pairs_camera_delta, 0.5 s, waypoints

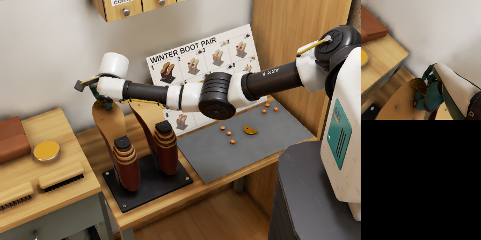R -246 -51 1458, 4 73 68, -58 -54 61, 20, tips 17 23 107, 17 71 108, 6 45 63, -10 43 56, -22 42 51. Base. Camera 1912, -4 -73 -68

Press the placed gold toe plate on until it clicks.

position x=+1 y=-6 z=-7 grip=+1 thumb thumb_x=+0 thumb_y=+0 thumb_z=+0 index index_x=+0 index_y=+0 index_z=+0 middle middle_x=+0 middle_y=-1 middle_z=+10 ring ring_x=+0 ring_y=-4 ring_z=+9 little little_x=+1 little_y=-4 little_z=+7 | base forward=+0 left=+0 turn_left=+0.0
